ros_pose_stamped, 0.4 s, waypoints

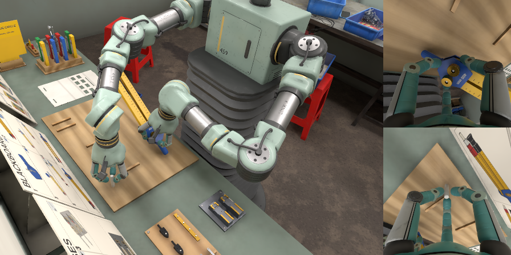R 601 18 855, 0 -1 -100, 34 -94 1, 17, tips 0 -16 146, 15 9 146, -14 8 146. L 400 -28 869, -1 -34 -94, 86 -49 16, 51, tips 0 37 146, 19 -11 145, -35 -22 146. Base. Camera 855 556 1586, -54 -51 -67, -74 66 10
right_pose: {position: {x: 0.6008, y: 0.0180, z: 0.8547}, orientation: {x: 0.985, y: 0.172, z: 0.000, w: 0.003}}
right_gripper: {position: 0.0166}
right_thumb: {thumb_x: 0.0000, thumb_y: -0.0157, thumb_z: 0.1461}
right_index: {index_x: 0.0145, index_y: 0.0085, index_z: 0.1457}
right_middle: {middle_x: -0.0142, middle_y: 0.0081, middle_z: 0.1458}
left_pose: {position: {x: 0.3998, y: -0.0276, z: 0.8689}, orientation: {x: 0.858, y: 0.485, z: -0.090, w: 0.145}}
left_gripper: {position: 0.0506}
left_thumb: {thumb_x: 0.0000, thumb_y: 0.0370, thumb_z: 0.1460}
left_index: {index_x: 0.0185, index_y: -0.0107, index_z: 0.1447}
left_middle: {middle_x: -0.0353, middle_y: -0.0219, middle_z: 0.1460}
base: {forward: 0.0000, left: 0.0000, turn_left: 0.000}

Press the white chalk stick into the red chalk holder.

right_pose: {position: {x: 0.6006, y: 0.0177, z: 0.8522}, orientation: {x: 0.985, y: 0.172, z: 0.001, w: 0.003}}
right_gripper: {position: 0.0107}
right_thumb: {thumb_x: 0.0000, thumb_y: -0.0120, thumb_z: 0.1467}
right_index: {index_x: 0.0121, index_y: 0.0068, index_z: 0.1462}
right_middle: {middle_x: -0.0113, middle_y: 0.0063, middle_z: 0.1463}
left_pose: {position: {x: 0.3995, y: -0.0276, z: 0.8701}, orientation: {x: 0.857, y: 0.484, z: -0.091, w: 0.148}}
left_gripper: {position: 0.0356}
left_thumb: {thumb_x: 0.0000, thumb_y: 0.0252, thumb_z: 0.1430}
left_index: {index_x: 0.0109, index_y: -0.0111, index_z: 0.1427}
left_middle: {middle_x: -0.0182, middle_y: -0.0075, middle_z: 0.1400}
base: {forward: -0.0001, left: 0.0000, turn_left: 0.000}
